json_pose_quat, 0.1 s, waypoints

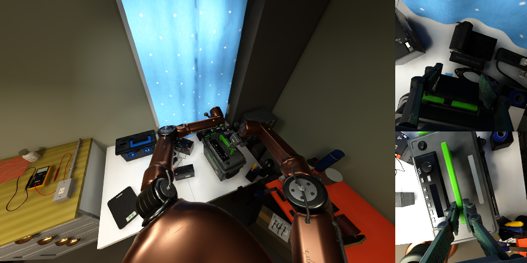R 576 306 279, 7 26 -96, 97 -25 0, 10. L 630 566 181, 7 25 -96, 97 -26 0, 80. Camera 62 62 1010, 44 51 -74, 75 -66 0
{"right": {"position": [0.576, 0.306, 0.279], "rotation": [0.083, -0.785, -0.605, -0.106], "gripper": 0.010}, "left": {"position": [0.630, 0.566, 0.181], "rotation": [0.079, -0.785, -0.605, -0.106], "gripper": 0.080}}

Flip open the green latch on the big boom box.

{"right": {"position": [0.576, 0.304, 0.279], "rotation": [0.080, -0.783, -0.608, -0.100], "gripper": 0.000}, "left": {"position": [0.632, 0.569, 0.201], "rotation": [0.080, -0.785, -0.605, -0.105], "gripper": 0.102}}
